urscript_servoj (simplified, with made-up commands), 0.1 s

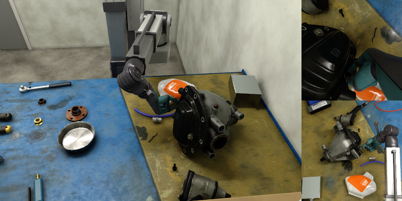R joints 103 98 231 42 -108 68, 63 -679 1056, 96 22 -20, -15 -21 -97, 0, tips 12 35 122, 19 57 121, 7 35 81, -8 30 75, -18 32 65. Torso joints 598. Camera -97 -1334 1703, 6 73 -69, 100 -8 0
servoj([1.8044, 1.7170, 0.231, 0.7387, -1.8829, 1.1908])
rq_move(255)
set_thumb([0.012, 0.035, 0.122])
set_index([0.019, 0.057, 0.121])
set_middle([0.007, 0.035, 0.081])
set_ring([-0.008, 0.030, 0.075])
set_little([-0.018, 0.032, 0.065])
set_torso([0.598])

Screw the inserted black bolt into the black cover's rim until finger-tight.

set_thumb([0.017, 0.041, 0.119])
set_index([0.018, 0.052, 0.119])
set_middle([0.007, 0.035, 0.080])
set_ring([-0.008, 0.030, 0.074])
